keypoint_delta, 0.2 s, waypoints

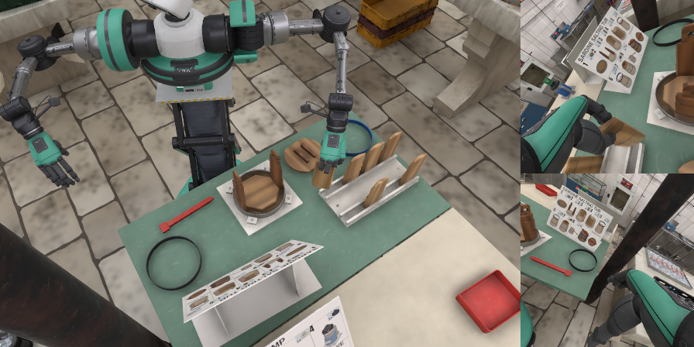R -629 987 679, 15 99 8, 48 0 -88, 96, tips 15 -12 123, 21 106 124, 4 106 125, -13 107 122, -28 104 102. L 178 1065 718, 2 100 4, 21 -4 98, 9, tips 15 -35 124, 24 -58 125, 6 -59 125, -10 -42 56, -22 -42 51. Base. Camera 1287, -3 84 54, 100 3 0

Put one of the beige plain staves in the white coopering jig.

R500500501501500499499499498t500500500 L453499495512501483497501511t501487496i499507498m499505497r500500500l500500500 B500500500
